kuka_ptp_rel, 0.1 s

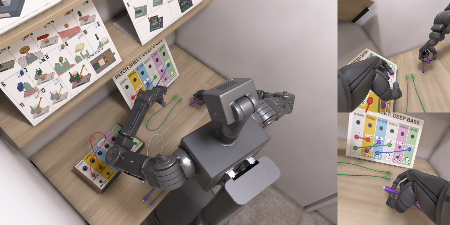R joints 1 61 -35 106 48 -26 44, 434 -259 873, 0 45 -89, 100 0 0, 2, tips 16 28 90, 18 47 92, 5 38 52, -8 36 47, -19 35 43. L joints 43 23 -57 99 56 -53 10, 493 -65 1004, -7 -31 -95, -63 75 -20, 12, tips 14 -22 90, 14 -57 91, 5 -36 62, -9 -34 55, -18 -32 50. Torso joints 842. Base. Camera -138 410 2187, 39 -32 -86, -56 -83 6

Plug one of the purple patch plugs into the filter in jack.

R: PTP_REL {A1 0.03, A2 -0.32, A3 0.15, A4 0.19, A5 -0.57, A6 -0.54, A7 0.32}
R: GRIP(0.0)
L: PTP_REL {A1 -0.08, A2 0.32, A3 0.13, A4 0.06, A5 0.41, A6 0.17, A7 -0.32}
SET_base({forward 2.1, left 18.3, turn_left 0.00})
